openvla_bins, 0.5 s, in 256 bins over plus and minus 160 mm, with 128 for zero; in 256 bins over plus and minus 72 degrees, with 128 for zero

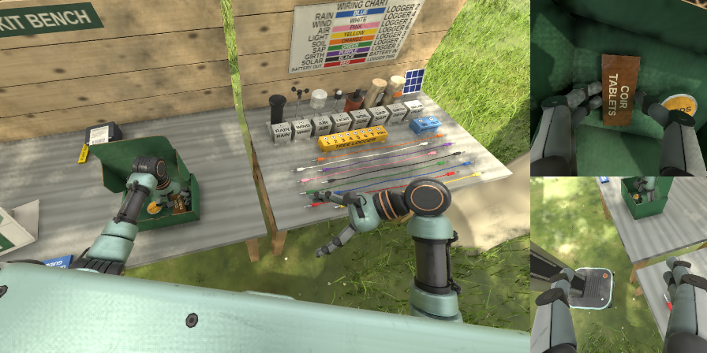R 136 119 536, -74 35 57, 4 -83 56, 126, tips 0 -74 146, 12 74 146, -12 73 147. L -343 104 822, 1 55 83, -91 34 -22, 44, tips 0 31 145, 12 -30 146, -12 -30 146. Base. Head 7 56. Camera 761, 0 -56 -83

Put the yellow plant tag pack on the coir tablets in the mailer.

128 128 128 128 128 128 255 128 128 128 128 128 128 128 128 128 128 128 128 128 128 128 108 128 132 128 128 126 128 128 126 128 128 128 128 128 128
